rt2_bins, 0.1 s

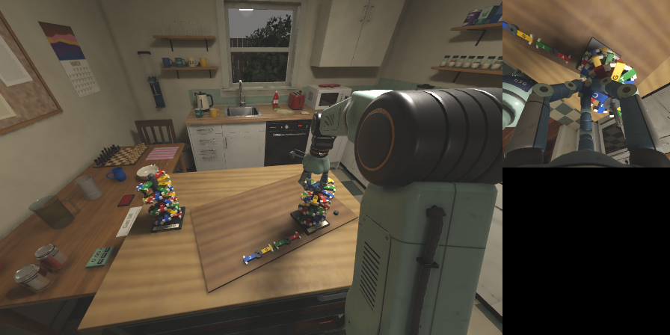R 403 -244 1141, 0 -1 -100, 0 -100 1, 14, tips 0 -15 144, 13 7 144, -13 7 144. Base. Head -25 35. Camera 50 173 1573, 75 -35 -57, -42 -91 0

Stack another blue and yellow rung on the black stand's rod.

0 128 128 127 128 128 128 253 128 124 130 134 131 130 122 131 130 128 128 128 128 128
